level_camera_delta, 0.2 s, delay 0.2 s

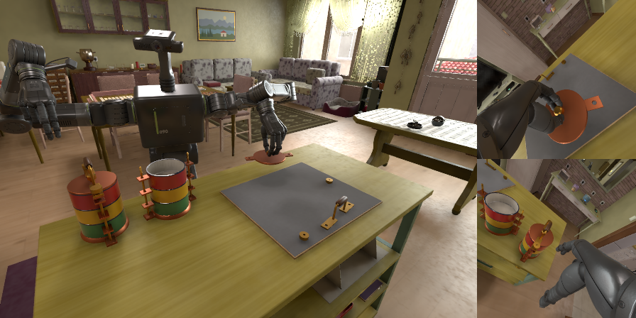R -537 232 679, 0 100 0, 56 0 -83, 96, tips 15 -12 123, 24 105 124, 6 106 125, -10 40 66, -22 39 60. L 119 358 819, 0 100 0, -45 0 89, 13, tips 15 -33 124, 23 -61 125, 6 -61 124, -10 -42 56, -22 -41 51. Base. Camera 508, 1 43 90, 100 -1 0

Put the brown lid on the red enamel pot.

R499500500500500500500t500500500i500500500m500500500r500500501l500500500 L410463461500486500487t503476491i498512496m500511495r500500500l501501500 B500500500
